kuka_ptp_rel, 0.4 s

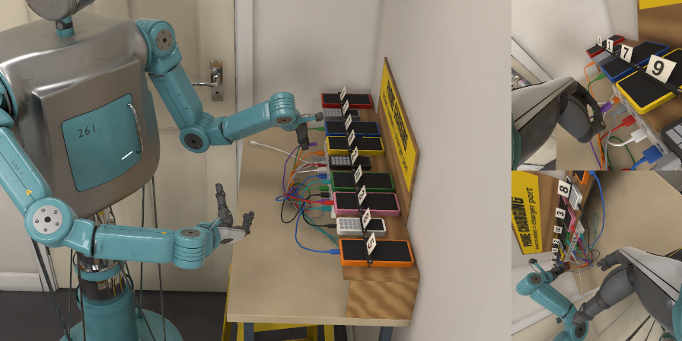R joints 55 7 -64 56 -59 63 -124, 433 124 201, -59 78 21, 35 48 -80, 96, tips 15 -12 123, 21 106 124, 4 106 125. L joints 13 13 21 109 -36 -114 95, 343 526 132, 24 19 -95, 64 -77 0, 0, tips 17 -38 106, 19 -52 109, 6 -45 62. Torso joints 417. Base. Camera 1227 -711 1072, -54 62 -56, 75 66 0

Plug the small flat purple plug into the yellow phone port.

R: PTP_REL {A1 0.02, A2 -0.05, A3 0.00, A4 -0.10, A5 0.01, A6 0.03, A7 -0.03}
L: PTP_REL {A1 1.37, A2 0.74, A3 -0.92, A4 -2.06, A5 -1.17, A6 -1.34, A7 -0.61}
